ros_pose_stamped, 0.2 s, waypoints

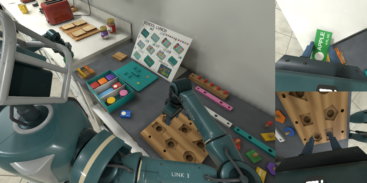R 380 -297 129, 0 1 -100, -96 27 0, 49. L 508 564 111, 29 23 -93, 60 -80 -1, 47. Base. Camera -7 -372 730, 56 37 -74, 52 -85 -3
right_pose: {position: {x: 0.3805, y: -0.2969, z: 0.1292}, orientation: {x: -0.603, y: 0.798, z: 0.005, w: 0.003}}
right_gripper: {position: 0.0491}
left_pose: {position: {x: 0.5080, y: 0.5638, z: 0.1108}, orientation: {x: -0.931, y: -0.312, z: -0.179, w: 0.064}}
left_gripper: {position: 0.0475}
base: {forward: 0.0000, left: 0.0000, turn_left: 0.000}

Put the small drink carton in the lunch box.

right_pose: {position: {x: 0.3805, y: -0.2970, z: 0.1292}, orientation: {x: -0.603, y: 0.798, z: 0.005, w: 0.003}}
left_pose: {position: {x: 0.5001, y: 0.5331, z: 0.1108}, orientation: {x: -0.942, y: -0.275, z: -0.182, w: 0.057}}
left_gripper: {position: 0.0417}
base: {forward: 0.0001, left: -0.0001, turn_left: 0.000}
